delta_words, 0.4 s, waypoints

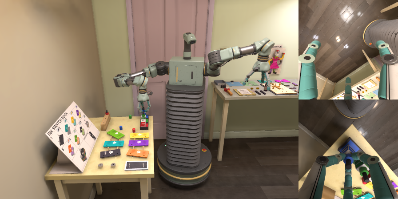R -69 699 1422, 0 100 0, 26 0 -97, 19, tips 0 -16 146, 15 9 145, -16 9 145. L 675 442 1217, 0 100 0, -97 0 25, 142, tips 0 82 147, 71 -41 147, -71 -41 147. Base. Camera 777, -1 39 92, 100 4 0

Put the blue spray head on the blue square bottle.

R down 2 cw 11 close 15t500517491i476488485m522487486 L right 0 tipaway 0 B500500500
